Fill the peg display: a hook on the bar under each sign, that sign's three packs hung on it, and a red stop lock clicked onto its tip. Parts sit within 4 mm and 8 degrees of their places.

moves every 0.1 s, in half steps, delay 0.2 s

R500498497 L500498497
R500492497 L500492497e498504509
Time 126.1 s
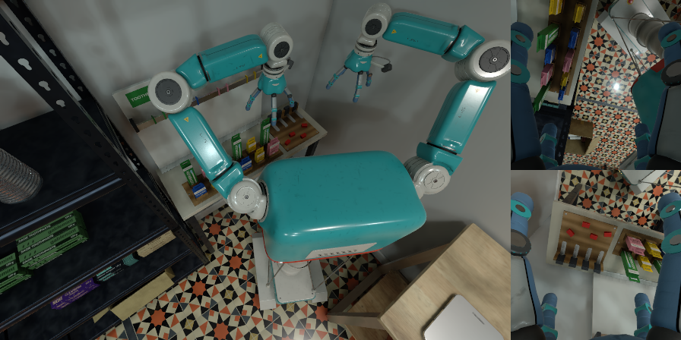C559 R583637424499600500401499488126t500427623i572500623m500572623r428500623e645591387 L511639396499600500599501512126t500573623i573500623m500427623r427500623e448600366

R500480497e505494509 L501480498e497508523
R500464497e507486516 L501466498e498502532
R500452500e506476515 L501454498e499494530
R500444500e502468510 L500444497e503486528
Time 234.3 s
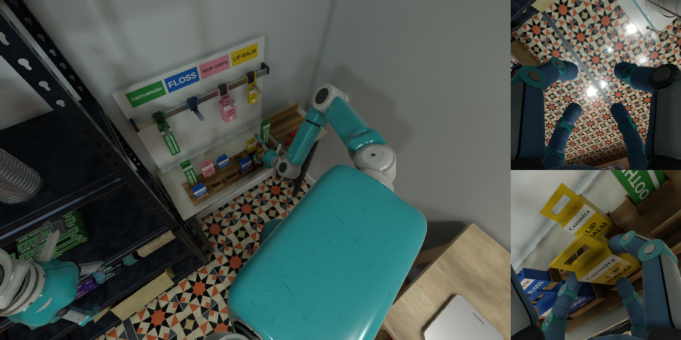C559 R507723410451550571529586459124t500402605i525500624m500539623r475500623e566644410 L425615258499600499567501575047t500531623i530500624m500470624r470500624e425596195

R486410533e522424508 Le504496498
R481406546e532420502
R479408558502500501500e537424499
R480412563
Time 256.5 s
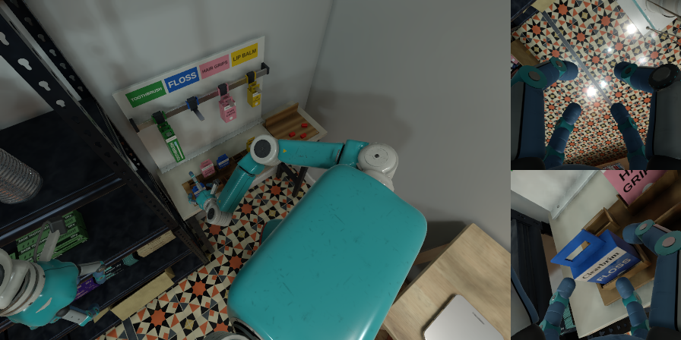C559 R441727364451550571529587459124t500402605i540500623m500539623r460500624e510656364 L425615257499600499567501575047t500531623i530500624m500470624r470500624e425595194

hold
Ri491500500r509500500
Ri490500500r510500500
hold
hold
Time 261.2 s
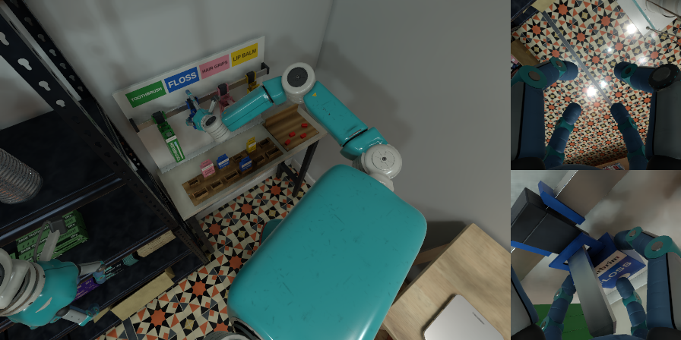C559 R443673420451548573528588461124t500402605i531500624m500539623r469500623e532616396 L425615258499600499567501575047t500531623i530500624m500470624r470500624e425595194

Ri512500500r488500500
Ri512500500r488500500
Ri509500500r491500500
Ri502500499r498500500
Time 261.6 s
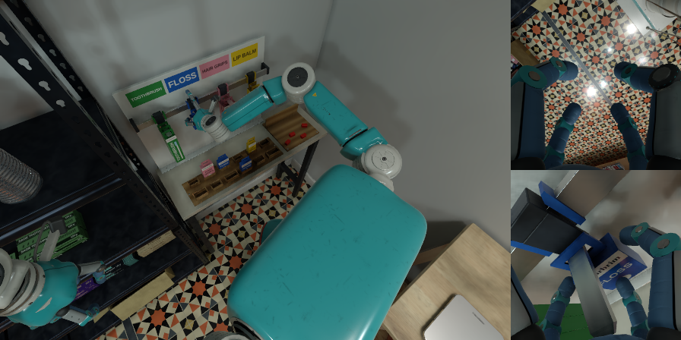C559 R443673420451548573528588461124t500402605i539500624m500539623r461500623e532616396 L425615258499600499567501575047t500531623i530500624m500470624r470500624e425595194

Ri499500499r501500500
hold
Rr502500500
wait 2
R513496484
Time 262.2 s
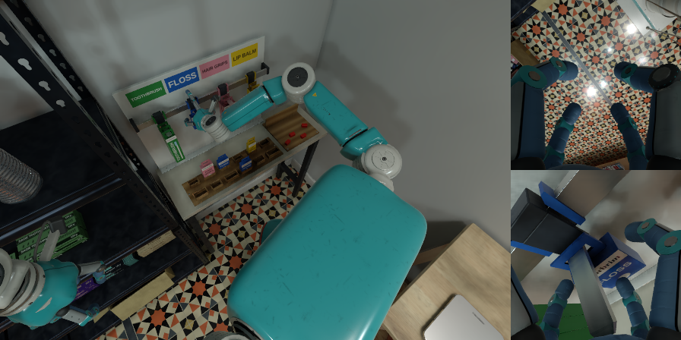C559 R443673420451548573528588461124t500402605i542500623m500539623r458500623e532616396 L425615258499600499567501575047t500531623i530500624m500470624r470500624e425595194

R523498465
R528510443
R527528429e486506491
R522546422e473518483
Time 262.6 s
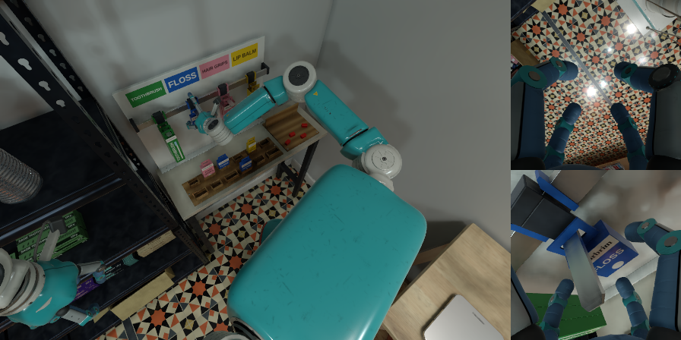C559 R446673415451548573528588461124t500402605i542500623m500539623r458500623e533615396 L425615258499600499567501575047t500531623i530500624m500470624r470500624e425595194

R517558421
R516568423
R517570429
R516578439
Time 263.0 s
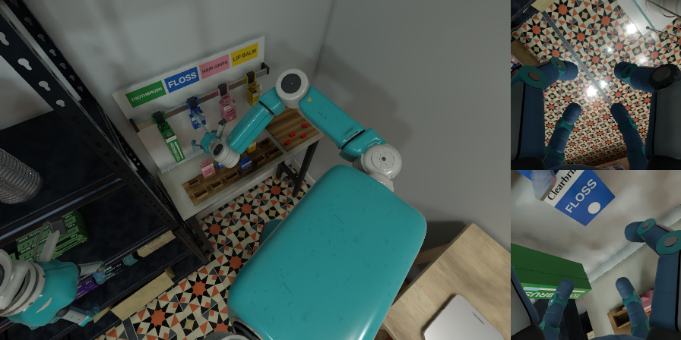C559 R450685398451548573528588461124t500402605i542500623m500539623r458500623e528619393 L425615257499600499567501575047t500531623i530500624m500470624r470500624e425596194

R513584449499500502500
R507588459497498500500
R504582470497498500500
R500564482497500500500
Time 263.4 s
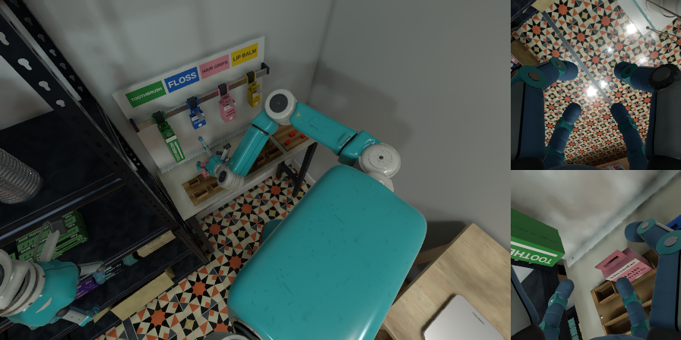C559 R453703386451548573528588460124t500402605i542500623m500539623r458500623e521632388 L425615257499600499567501575047t500531623i530500624m500470624r470500624e425595194

R496542492497500500500
R498518499
R500504500
hold
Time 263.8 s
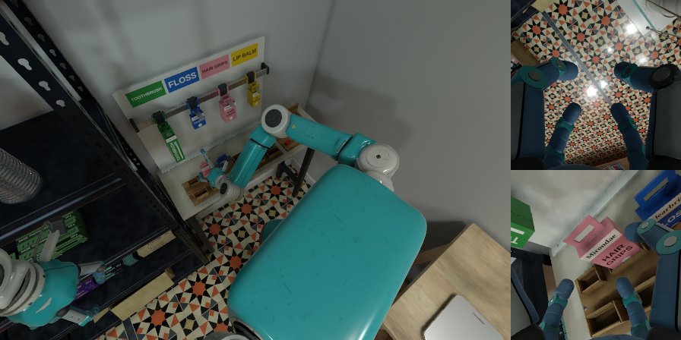C559 R452716383451550571528587459124t500402605i542500623m500539623r458500623e519644384 L425615257499600499567501575047t500531623i530500624m500470624r470500624e425595194

hold
R494504511
R486512520
R484516523
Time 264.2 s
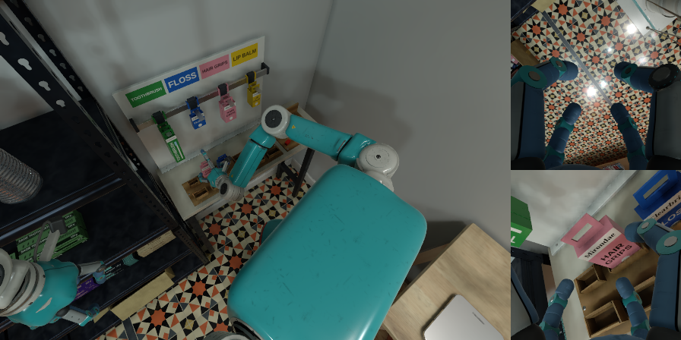C559 R452716383451550571528587459124t500402605i542500623m500539623r458500623e519644384 L425615257499600499567501575047t500531623i530500624m500470624r470500624e425595194

R484514523
R485512521
R489510517
R495504509
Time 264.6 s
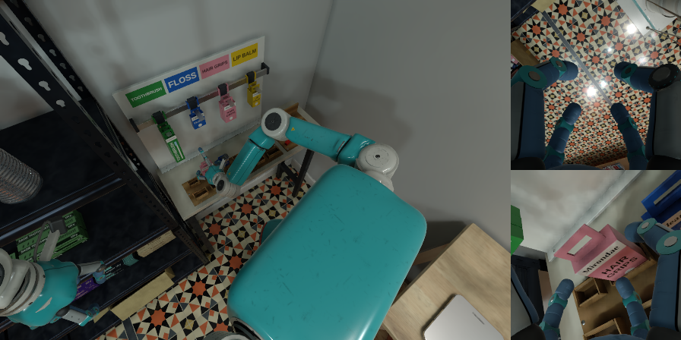C559 R448720389451550571528587459124t500402605i542500623m500539623r458500623e519647383 L425615257499600499567501575047t500531623i530500624m500470624r470500624e425595194

R500498503500498500500
hold
hold
Ri491500500r509500500
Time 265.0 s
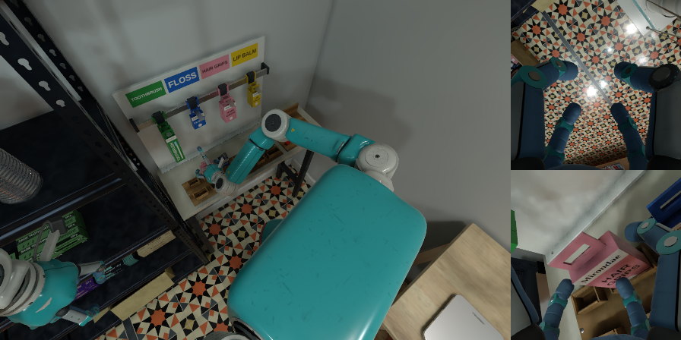C559 R447721390450550571528587459124t500402605i542500623m500539623r458500623e520647383 L425615257499600499567501575047t500531623i530500624m500470624r470500624e425595194

R500498500i489500500r511500500
Ri489500500r511500500e494496495
hold
Ri494500500r506500500
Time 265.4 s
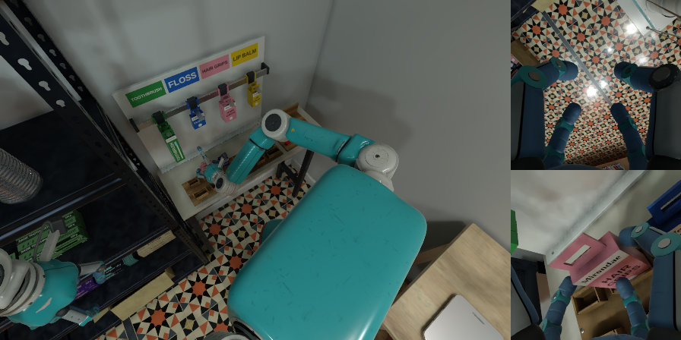C559 R447721391450550571528587459124t500402605i534500623m500539623r466500623e519647383 L425615258499600499567501575047t500531623i530500624m500470624r470500624e425596194

Ri491500499r508500499
Ri489500498r511500498
Ri486500497r513500496
Ri485500496r515500496
hold
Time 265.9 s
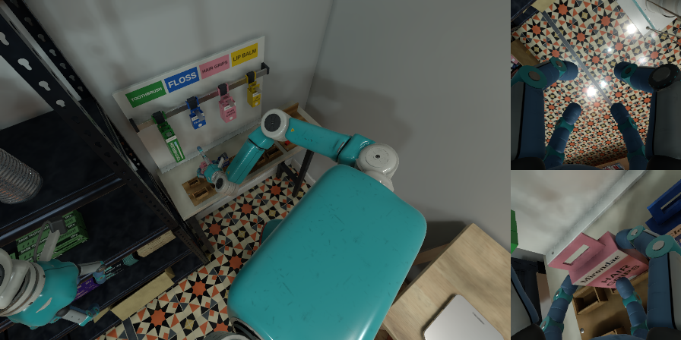C559 R447721391450550571528587459124t500402605i532500624m500539623r468500624e519647383 L425615257499600499567501575047t500531623i530500624m500470624r470500624e425596194

hold
R501478498
R500456500
R500438510
R501432521
R507428545
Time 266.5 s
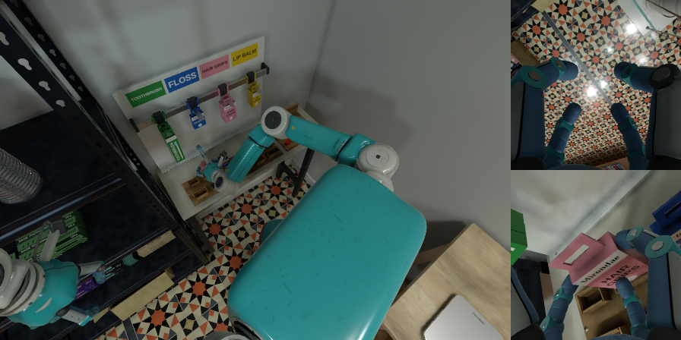C559 R447715391450550571528587459124t500402605i532500624m500539623r468500624e520641385 L425615258499600499567501575047t500531623i530500624m500470624r470500624e425596194

R518430564502500501500
R543440571
R566450564
R580452554
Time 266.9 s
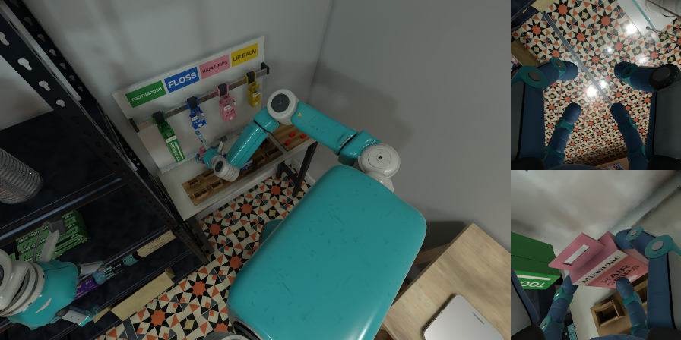C559 R449702400450549571528587459124t500402605i532500624m500539623r468500624e525632391 L425615257499600499567501575047t500531623i530500624m500470624r470500624e425596194

R583450544e578442543
R579442539
R573432536
R562428538
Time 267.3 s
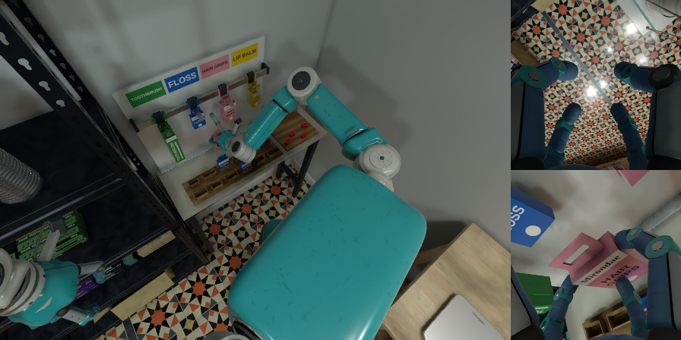C559 R467690413449549571528587460124t500402605i532500624m500539623r468500624e545617404 L425615258499600499567501575047t500531623i530500624m500470624r470500624e425596195

R553430540
R538446533
R524464525500498500500
R510482513
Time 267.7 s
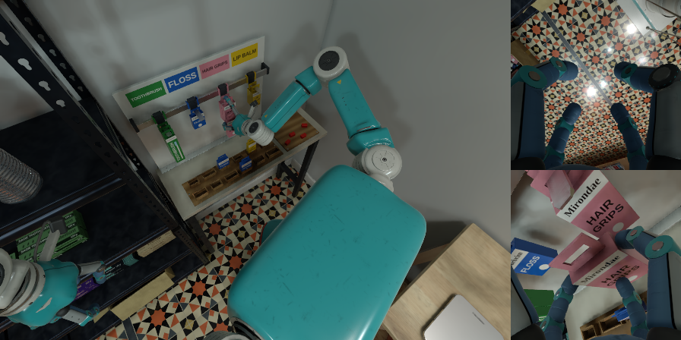C559 R479676421449549571528587460124t500402605i532500624m500539623r468500624e561607407 L425615258499600499567501575047t500531623i530500624m500470624r470500624e425596195

R503492505
hold
hold
R495498509
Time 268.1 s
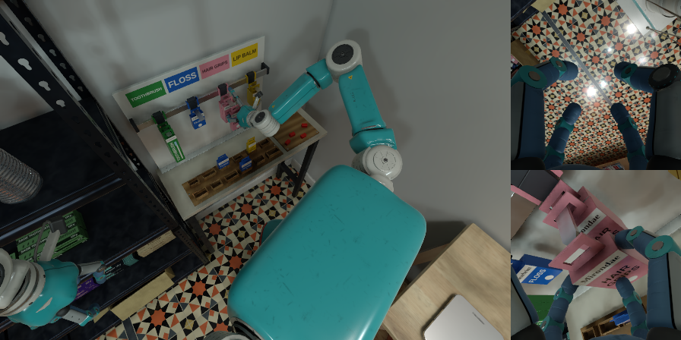C559 R481673424449549570528587460124t500402605i532500624m500539623r468500624e565606407 L425615258499600499567501575047t500531623i530500624m500470624r470500624e425596195

R489496517502500501500
R486496520
R485498521
R488500518
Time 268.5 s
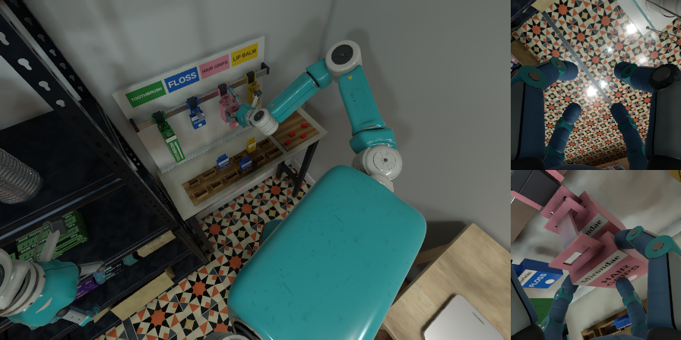C559 R480673426449548571528588460124t500402605i532500624m500539623r468500624e564606407 L425615257499600499567501575047t500531623i530500624m500470624r470500624e425596195

R489500514
hold
R499498502
hold
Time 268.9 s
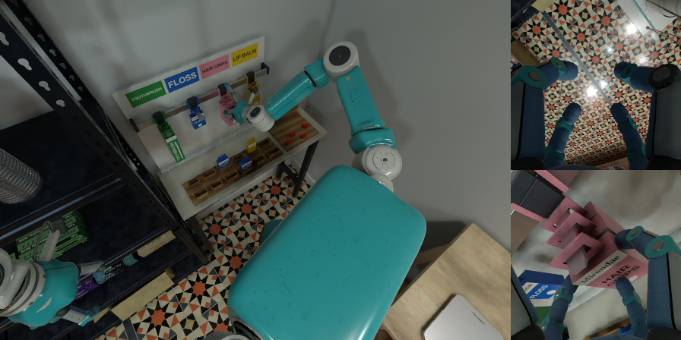C559 R477673430449548571528588461124t500402605i532500624m500539623r468500624e563607407 L425615258499600499567501575047t500531623i530500624m500470624r470500624e425596195

hold
Ri508500500r492500500
Ri511500500r489500500
Ri512500500r488500500
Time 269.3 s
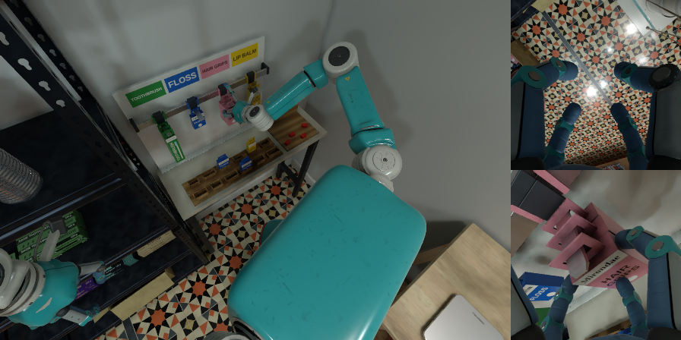C559 R477673431448548571528588461124t500402605i532500624m500539623r468500624e563607407 L425615258499600499567501575047t500531623i530500624m500470624r470500624e425596195

Ri508500499r492500499
Ri501500499r499500499
Ri497500499r503500499
hold
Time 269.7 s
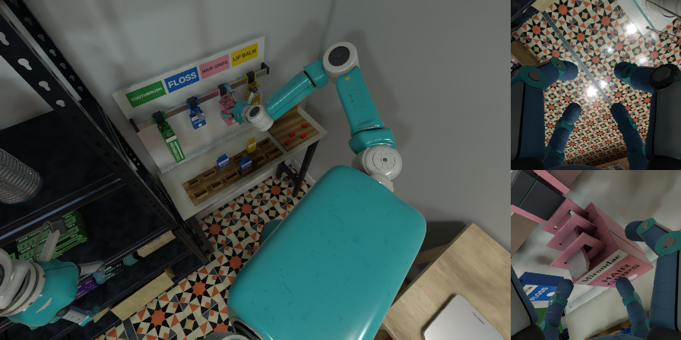C559 R477673431448548571528588461124t500402605i542500623m500539623r458500623e563607407 L425615257499600499567501575047t500531623i530500624m500470624r470500624e425596195

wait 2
R511496483e503490500
R522498469
R528510459
R531530453
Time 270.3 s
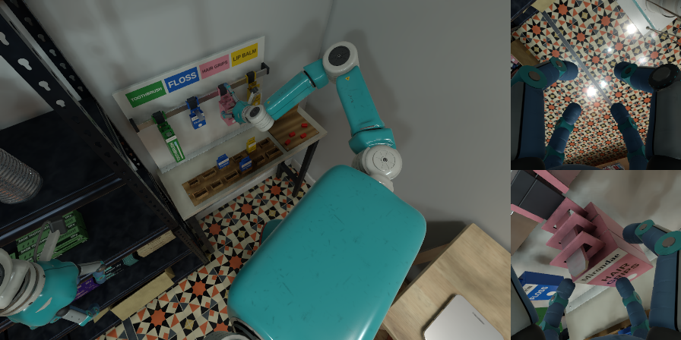C559 R478673429448548571528588461124t500402605i540500623m500539623r460500623e563606407 L425615258499600499567501575047t500531623i530500624m500470624r470500624e425595194

R531546443
R533560437
R536564434
R535564431e462550500
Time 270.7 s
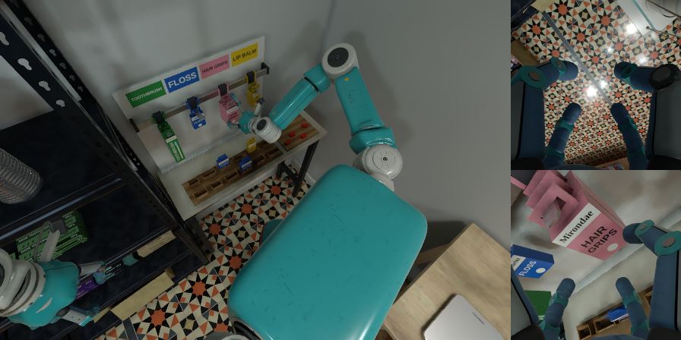C559 R484679419448548571528588461124t500402605i540500623m500539623r460500623e562609408 L425615257499600499567501575047t500531623i530500624m500470624r470500624e425595194

R534566432498502499500
R532570436
R527574442
R520580447
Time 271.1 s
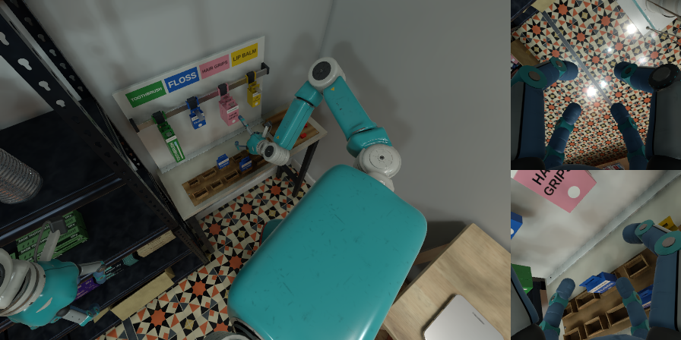C559 R491694405449549571528587460124t500402605i540500623m500539623r460500623e554621408 L425615257499600499567501575047t500531623i530500624m500470624r470500624e425595194

R515582456
R509578466
R502560481498502499500
R497540495
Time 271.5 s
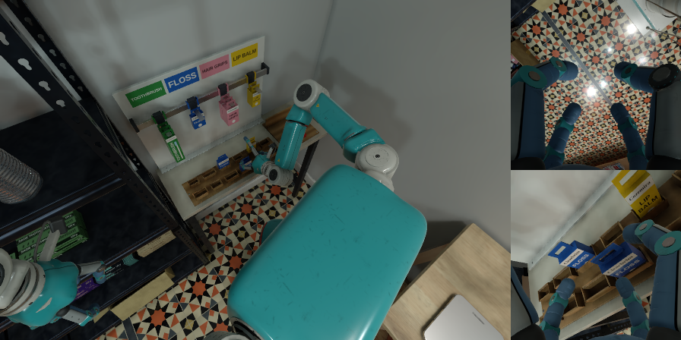C559 R496714392450549571528587460124t500402605i540500623m500539623r460500623e545643404 L425615257499600499567501575047t500531623i530500624m500470624r470500624e425595194

R497518500
R499504502
hold
hold
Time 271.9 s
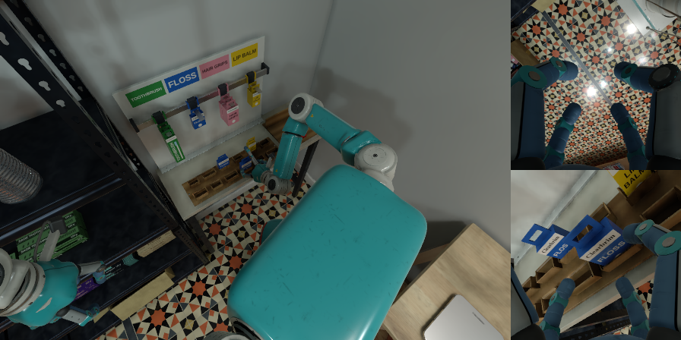C559 R496722391451550571528587459124t500402605i540500623m500539623r460500623e544647402 L425615258499600499567501575047t500531623i530500624m500470624r470500624e425595194

R494504511e494496498
R486512520
R483516525
R484516523
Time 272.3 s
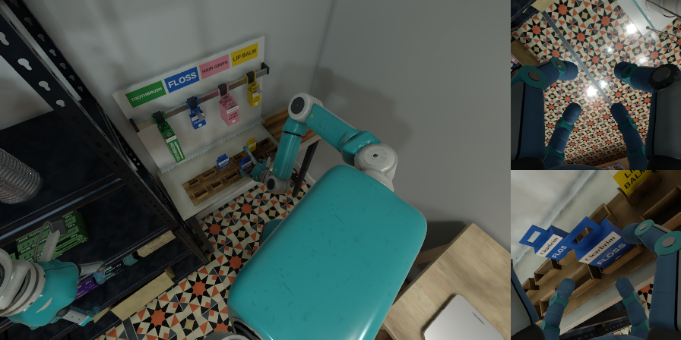C559 R494724393451550571528587459124t500402605i540500623m500539623r460500623e543647402 L425615257499600499567501575047t500531623i530500624m500470624r470500624e425595194

R486512520
R487510516
R492504509
hold
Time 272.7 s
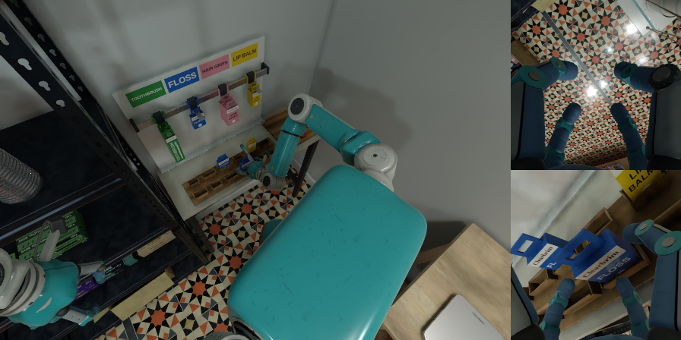C559 R491727398451550571528587459124t500402605i540500623m500539623r460500623e544648402 L425615257499600499567501575047t500531623i530500624m500470624r470500624e425595194

hold
hold
Ri490500500r510500500
hold
hold
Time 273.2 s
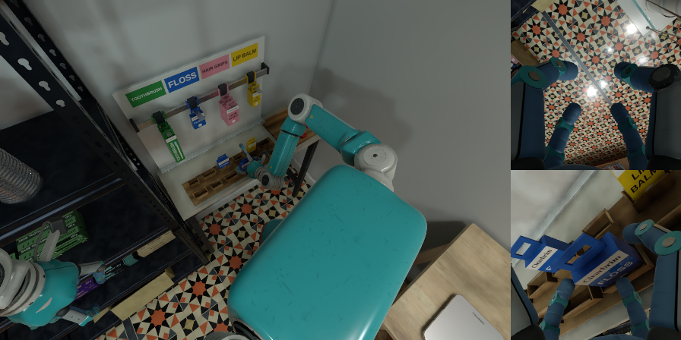C559 R490727399451550571528587459124t500402605i538500623m500539623r461500623e544648402 L425615257499600499567501575047t500531623i530500624m500470624r470500624e425595194

hold
Ri495500500r505500500
Ri493500499r508500500
Ri491500499r510500499
Ri489500498r512500498
Ri488500497r513500496
Ri487500496r512500496
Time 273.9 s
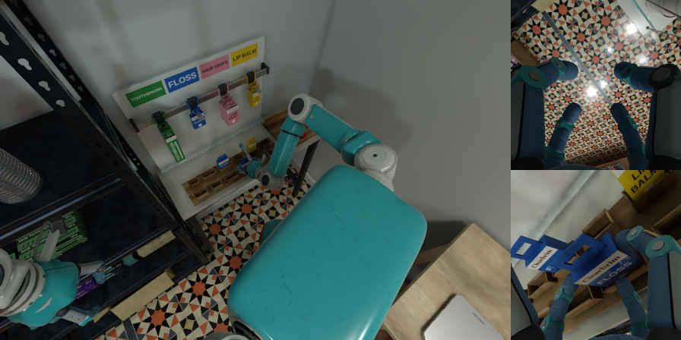C559 R490727399451550571528587459124t500402605i532500624m500539623r469500624e544648402 L425615257499600499567501575047t500531623i530500624m500470624r470500624e425595194

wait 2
R501480498
R500462500
R496446502
R490434502
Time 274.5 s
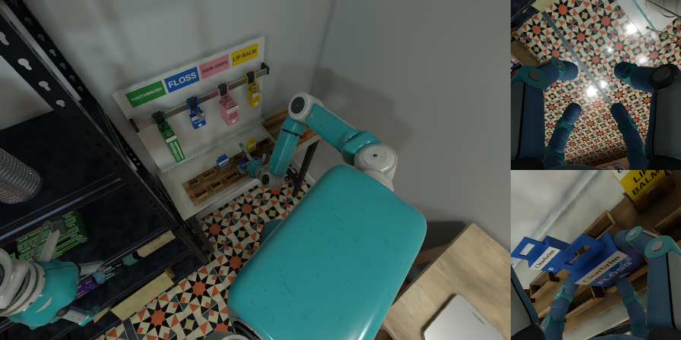C559 R490725399451550571528587459124t500402605i531500624m500539623r469500624e544647402 L425615258499600499567501575047t500531623i530500624m500470624r470500624e425595194

R472424503
R457420506e487438500
R445420507
R441420509500498500500
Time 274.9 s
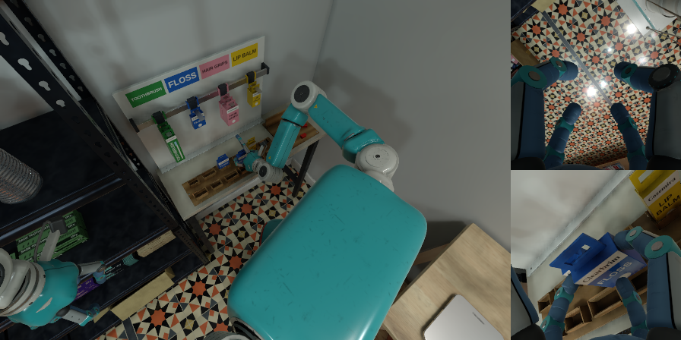C559 R486711399451550571528587459124t500402605i531500624m500539623r469500624e545637404 L425615258499600499567501575047t500531623i530500624m500470624r470500624e425595194

R438422509
R438424509
R437424508502498501500
R436424510
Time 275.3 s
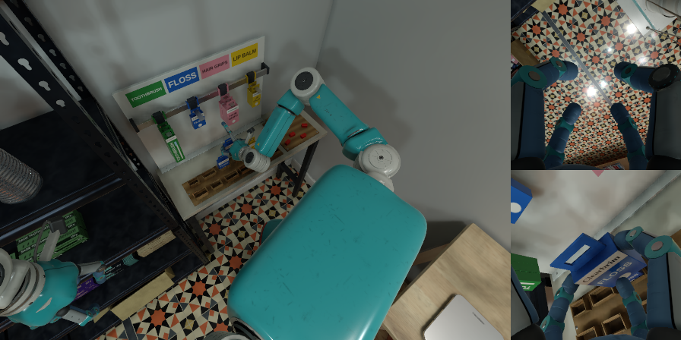C559 R471692402450550571528587459124t500402605i531500624m500539623r469500624e541622402 L425615258499600499567501575047t500531623i530500624m500470624r470500624e425595194

R438428509
R444436509
R457450506
R472466503
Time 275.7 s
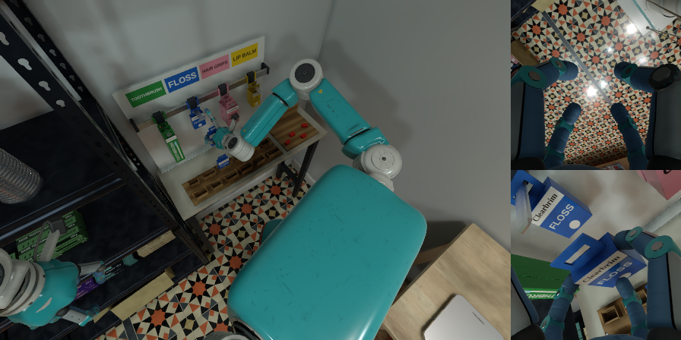C559 R459678404449550570528587459124t500402605i531500624m500539623r469500624e538615400 L425615258499600499567501575047t500531623i530500624m500470624r470500624e425595194

R487482500
hold
hold
R497496510502500501500
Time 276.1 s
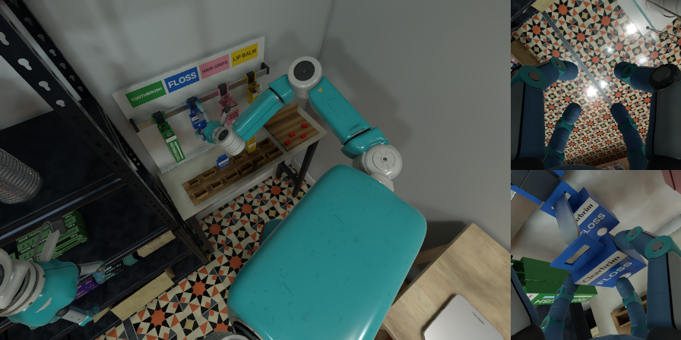C559 R453673404449549570528587459124t500402605i531500624m500539623r469500624e536612398 L425615258499600499567501575047t500531623i530500624m500470624r470500624e425595194

R491496518503500503500e497498497
R485496524
R483496525
R480498528
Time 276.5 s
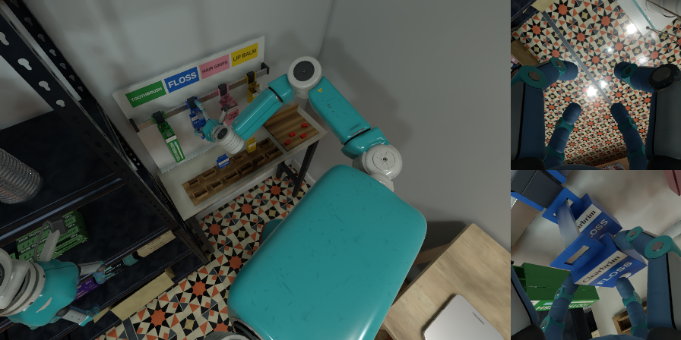C559 R451672408449548571527588461124t500402605i531500624m500539623r469500624e536612397 L425615258499600499567501575047t500531623i530500624m500470624r470500624e425595194

R480498530
R484498526
R489498517
R495498509
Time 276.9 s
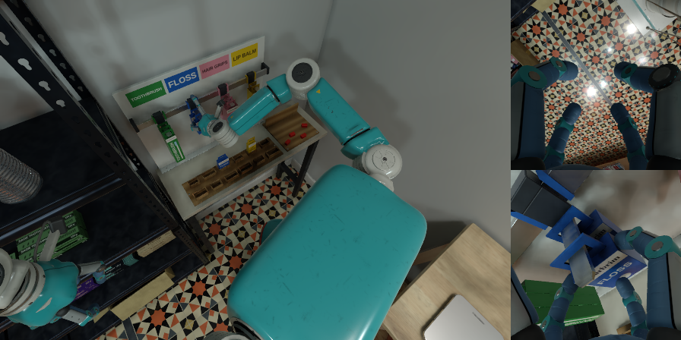C559 R447672414449548571527588461124t500402605i531500624m500539623r469500624e535613397 L425615258499600499567501575047t500531623i530500624m500470624r470500624e425595194

hold
hold
hold
Ri511500500r489500500
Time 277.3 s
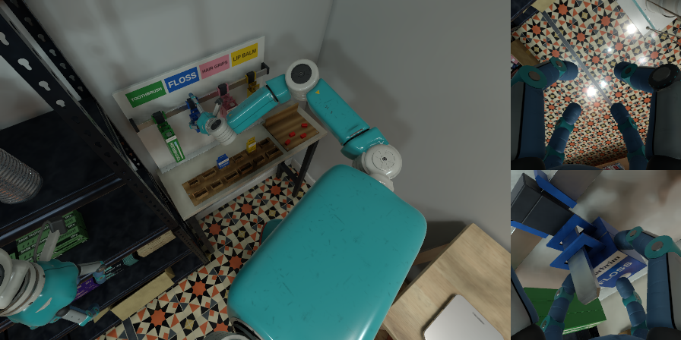C559 R446673416448548571527588461124t500402605i531500624m500539623r469500624e535614397 L425615258499600499567501575047t500531623i530500624m500470624r470500624e425595194

hold
Ri512500500r488500500
hold
Ri501500499r499500499
Ri498500499r502500499
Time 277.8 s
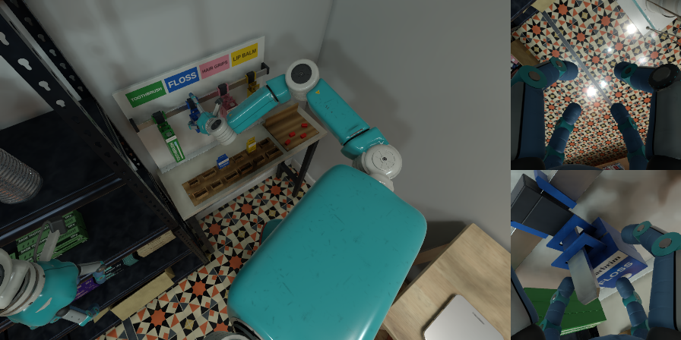C559 R446673416448548571527588461124t500402605i540500624m500539623r460500624e535614397 L425615257499600499567501575047t500531623i530500624m500470624r470500624e425595194

hold
Rr502500500
Ri499500500
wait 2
R512496482
